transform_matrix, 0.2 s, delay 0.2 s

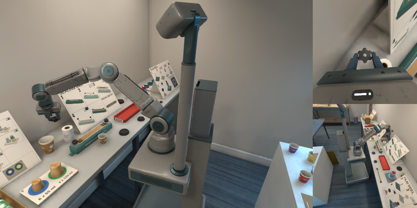R 692 122 133, 23 -35 -91, -83 -56 1, 41. Base. Camera -176 815 694, 28 -85 -44, -95 -32 1
matrix: 0.509 -0.830 0.227 0.692 -0.754 -0.557 -0.349 0.122 0.416 0.006 -0.909 0.133; gripper: 0.041
base: 0.000 0.000 0.000

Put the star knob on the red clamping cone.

matrix: 0.499 -0.840 0.213 0.634 -0.764 -0.543 -0.348 0.090 0.408 0.011 -0.913 0.200; gripper: 0.031
